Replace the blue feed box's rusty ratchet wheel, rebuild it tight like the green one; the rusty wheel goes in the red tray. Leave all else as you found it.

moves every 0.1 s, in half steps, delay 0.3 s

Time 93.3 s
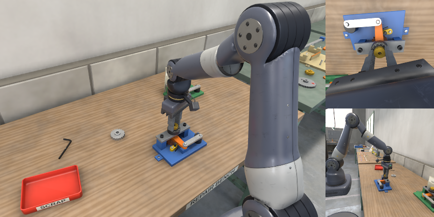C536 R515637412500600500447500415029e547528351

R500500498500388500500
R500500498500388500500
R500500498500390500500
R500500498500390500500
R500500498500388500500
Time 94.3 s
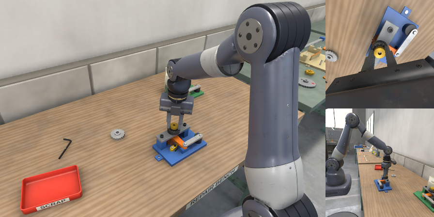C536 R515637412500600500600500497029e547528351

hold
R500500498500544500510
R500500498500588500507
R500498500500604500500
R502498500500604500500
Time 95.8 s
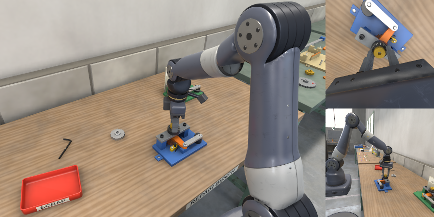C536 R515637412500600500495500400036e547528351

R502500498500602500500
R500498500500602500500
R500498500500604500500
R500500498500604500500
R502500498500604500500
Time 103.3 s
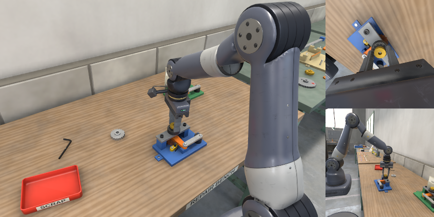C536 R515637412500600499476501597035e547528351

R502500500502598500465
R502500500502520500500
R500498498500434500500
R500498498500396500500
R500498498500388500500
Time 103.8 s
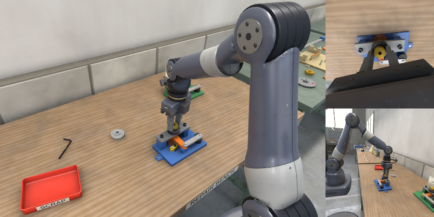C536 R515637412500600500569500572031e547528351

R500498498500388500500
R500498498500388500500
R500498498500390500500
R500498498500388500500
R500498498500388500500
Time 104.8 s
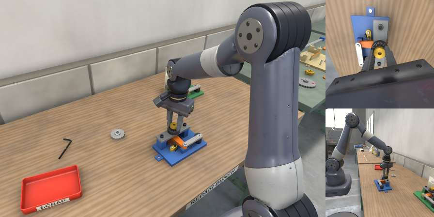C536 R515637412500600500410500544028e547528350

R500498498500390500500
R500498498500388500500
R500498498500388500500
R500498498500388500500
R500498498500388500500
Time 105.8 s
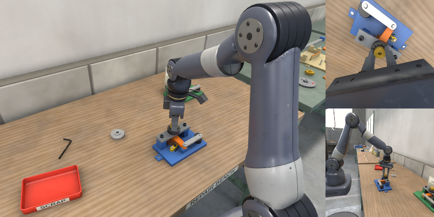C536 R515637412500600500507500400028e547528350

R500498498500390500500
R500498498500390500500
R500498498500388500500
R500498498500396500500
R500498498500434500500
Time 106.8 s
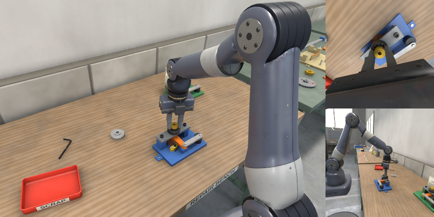C536 R515637412500600500597500525028e547528351

R500498498500588500500
R502500498500606500500
R502500500500612500500
R502498500500612500500
R500498500500610500500
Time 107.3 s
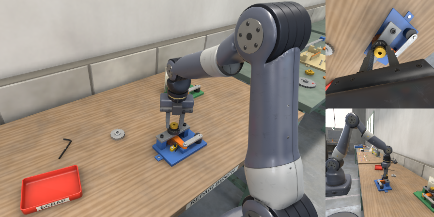C536 R515636412500600500600500501035e547528350

R500500498500612500500
R500500498500612500500
R502498500500612500500
R502498500500612500500
R502500498500610500500
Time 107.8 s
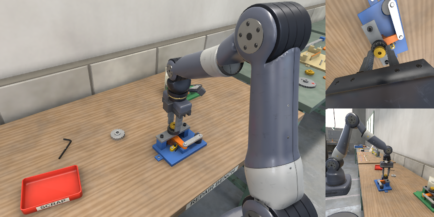C536 R515637412500600500543500410035e547528350

R500500498500610500500
R500498500500610500500
R502498500500610500500
R502500498500612500500
R502500498500610500500
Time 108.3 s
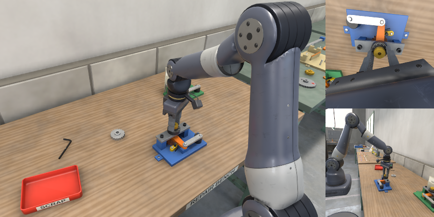C536 R515637412500600500443500418035e547528350

R500498500500610500500
R500498500500612500500
R500500498500612500500
R502500498500612500500
R502500500500612500500
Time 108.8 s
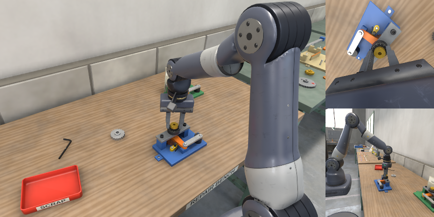C536 R515636412500600500400500507035e547528350

R502498500500610500500
R500498498500612500500
R500498498502610500500
R500500500502608500500
R502500500500610500500
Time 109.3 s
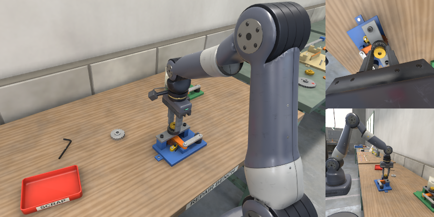C536 R515637412500600499457501590035e547528351

R502500500500612500500
R500498498500596500465
R500498498500518500500
R502498498500436500500
R500498498500396500500
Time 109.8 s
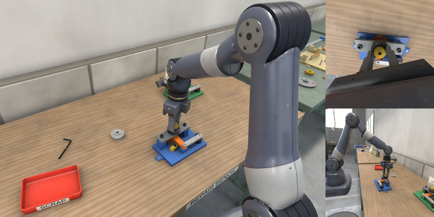C536 R515637412500600500556500583035e547528351

R500498498500388500500
R500500498500390500500
R500500498500390500500
R500500498500388500500
R500500498498388500500
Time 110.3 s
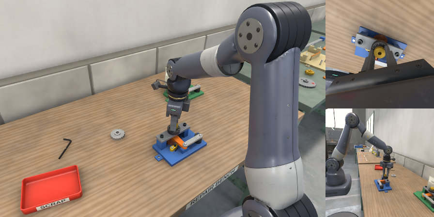C536 R515636412500600500513500599028e547528350

R500500498498388500500
R500500498500390500500
R500500498500388500500
R500500498500388500500
R500498498500388500500
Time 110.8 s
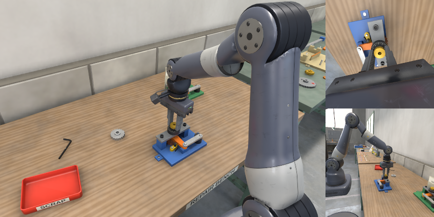C536 R515636412500600500428500569028e547528350

R500498498500390500500
R500500498500390500500
R500500498500388500500
R500500498500388500500
R500500498500388500500
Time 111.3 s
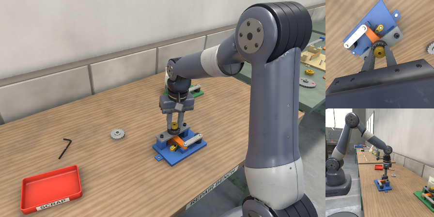C536 R515636412500600500404500472028e547528350

R500500498500390500500
R500500498500388500500
R500500498500388500500
R500500498500390500500
R500500498500390500500
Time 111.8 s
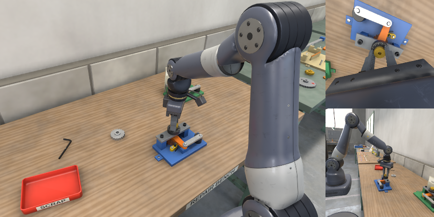C536 R515636412500600500486500401028e547528350

R500500498500388500500
R500500498500390500500
R500500498500388500500
R500500498500388500500
R500500498500396500500
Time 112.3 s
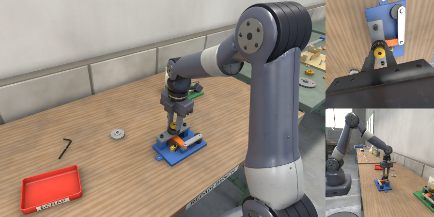C536 R515636412500600500572500430028e547528350

R500500498500436500500
R500500498500476500500
hold
hold
R500500498500546500510
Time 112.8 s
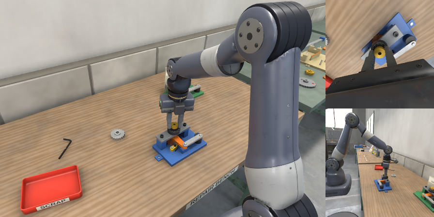C536 R515636412500600500597500523028e547528350

R500500498500590500507
R500500498500606500500
R502498500500606500500
R502498500500608500500
R502498500500606500500
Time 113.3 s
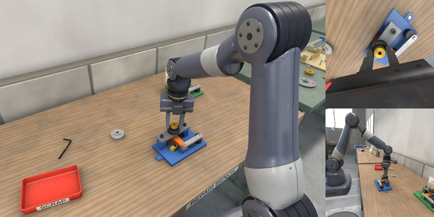C536 R515636412500600500600500494038e547528350

R500500498500606500500
R500500498500608500500
R500498500500608500500
R502498500500604500500
R502500500500604500500
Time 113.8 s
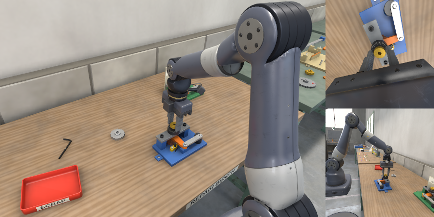C536 R515636412500600500549500413035e547528350

R502500498500606500500
R500500498500606500500
R500498498500606500500
R502498500500606500500
R502498500500604500500
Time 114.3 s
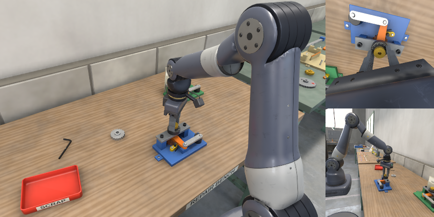C536 R515636412500600500453500412035e547528350

R502500500500606500500
R500500498500606500500
R500500498500606500500
R500498498500606500500
R502498500500606500500
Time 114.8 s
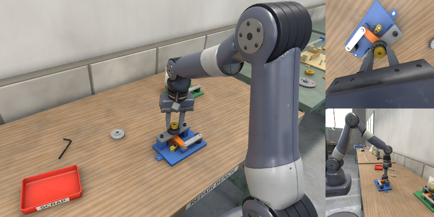C536 R515636412500600500400500492035e547528350

R502498500500606500500
R502500500500604500500
R500500500502604500500
R500500500502606500500
R500498498500592500465
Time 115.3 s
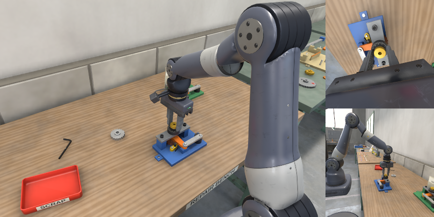C536 R515636412500600500439501580035e547528350

R502498498500518500500
R502500498500438500500
R502500498500400500500
R502500498500392500500
R502500498500394500500
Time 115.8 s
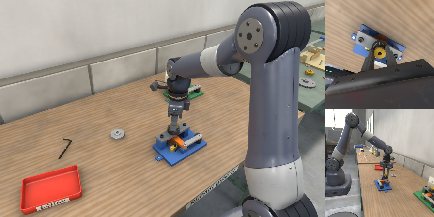C536 R515636412500600500506500600029e547528350

R502500498500396500500
R502500498500394500500
R502500500500394500500
R500500500500394500500
R500500500500392500500
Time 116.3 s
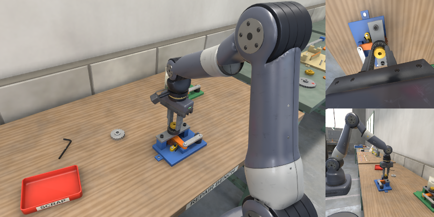C536 R515636412500600500428500569029e547528350

R500500500500394500500
R500500500500394500500
R500500500500392500500
R500500500500394500500
R500500500500392500500
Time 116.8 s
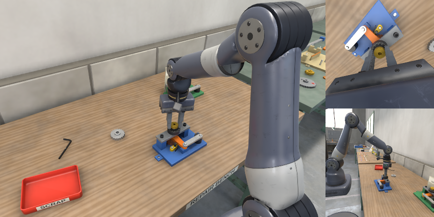C536 R515636412500600500403500477029e547528350

R500500498500394500500
R500500498500394500500
R500500498500394500500
R500498498500394500500
R500498498500402500500
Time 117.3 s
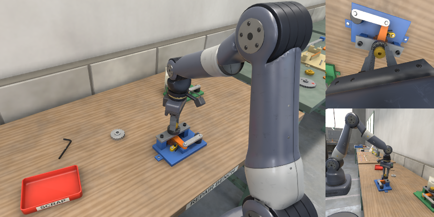C536 R515636412500600500477500403029e547528350

R500496498500438500500
R500494498500478500500
hold
hold
hold
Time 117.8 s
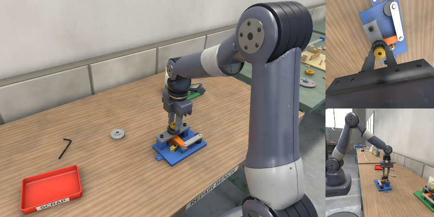C536 R515636412500600500558500419029e547528350

R500496498
R494490497
R471474492
R443462489
R421470485
R412486483
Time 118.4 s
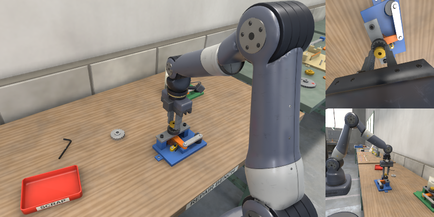C536 R514634411500600500559500420029e547527349

R410500483
R410508481
R422530483
R439554488
R465576493
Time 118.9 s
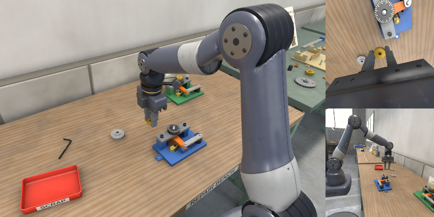C536 R492630407501600500559500420029e540529348

R488584498
R502576498
R504562499
R502542500
R502528500
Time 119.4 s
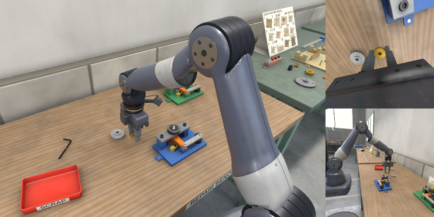C536 R480648404500600500559500420029e528536354

R502518498
R502508498
R502502498
hold
hold
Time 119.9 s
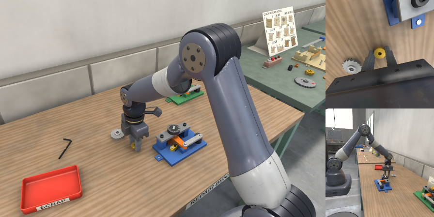C536 R480657404500600500559500420029e524541358

R502502500500500500513
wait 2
R502498498
R502474498500500500520
R502430498
R510400500
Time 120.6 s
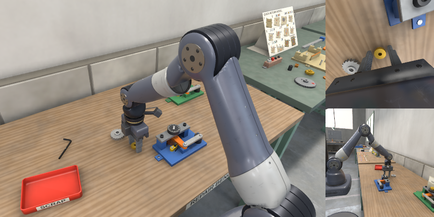C536 R480658404500600500559500420042e524541359

R528398503
R555422511
R584456516
R604482520498498500500
R608496521
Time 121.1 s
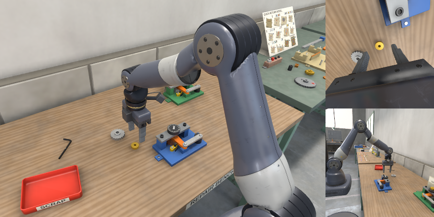C536 R483639405500600501559500420062e531534352

R599500517500500500500
R583498514
R555508511
R524526505
R504534501
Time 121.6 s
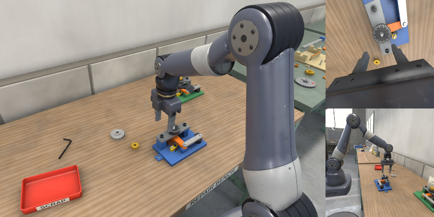C536 R508634410500600500560500420062e545528349

R500526498
R500516498
R502510500
R502506500
hold
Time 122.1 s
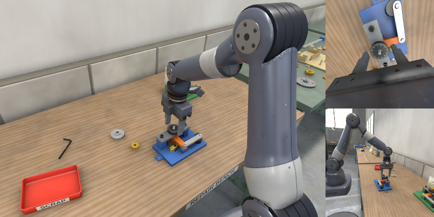C536 R515639412500600500560500420062e546528352

hold
R500498500500500500460
R500498500500500500460
R500500500500500500460
R500500498500500500460
R502500498500500500490
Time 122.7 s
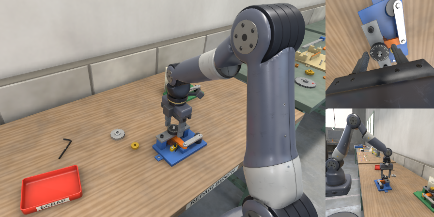C536 R515641412500600500560500420061e546529353

R502500498500500500490
R502500500500500500490
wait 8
R500476498
R498452502
R486438520
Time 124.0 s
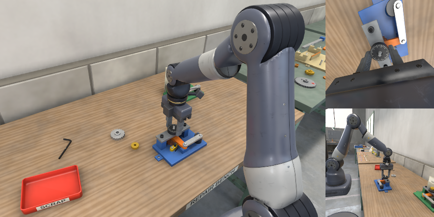C536 R515641412500600500560500420047e546529353

R470442539
R456462559
R446484569
R443496575
R442498576
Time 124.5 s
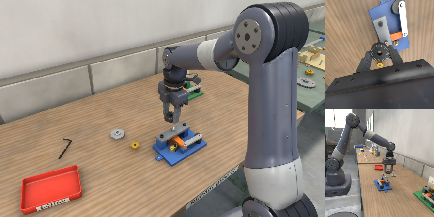C536 R512630416500600500560500420047e546528351

R445502575
R446512571
R454536558
R468562541
R484580521
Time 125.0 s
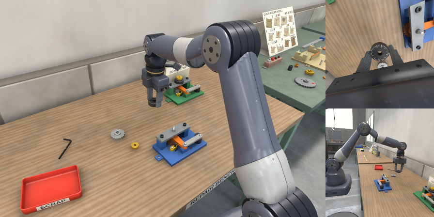C536 R495629438500600499560499420047e536541367

R497586507
R502576500
R502560498
R502540498
R502528498
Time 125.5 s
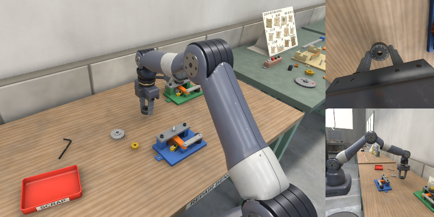C536 R488648445500600499560499420047e529555378

R502516498
R502508498
hold
hold
R500504498500500500513
